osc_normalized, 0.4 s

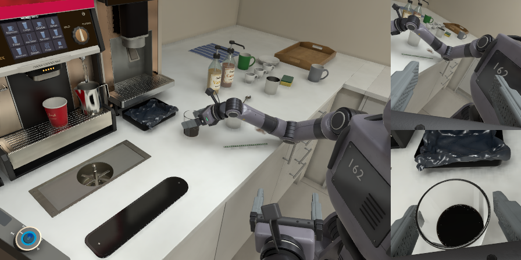R 524 -553 978, 72 -43 -55, -52 -85 -2, 94. L 390 82 1199, -40 -91 -7, -89 37 26, 94. Camera 641 455 1629, -11 -81 -57, -99 9 7

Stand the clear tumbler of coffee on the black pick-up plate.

[0.051, -0.036, -0.062, 0.000, 0.000, 0.000, -1.00, 0.000, 0.000, 0.000, 0.000, 0.000, 0.000, -1.00]
